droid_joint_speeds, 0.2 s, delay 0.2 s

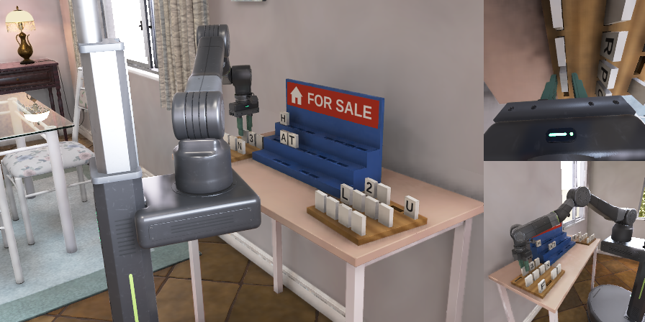R joints -69 78 30 0 71 145, 386 665 838, 0 0 -100, -97 -25 0, 29. Torso joints 512. Base. Camera -203 -1191 1391, 28 90 -33, 95 -31 -5

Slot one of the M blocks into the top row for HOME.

[0.00, -0.04, 0.01, 0.00, 0.02, 0.00, 1.00, 0.001, 0.000, 0.000, 0.00]
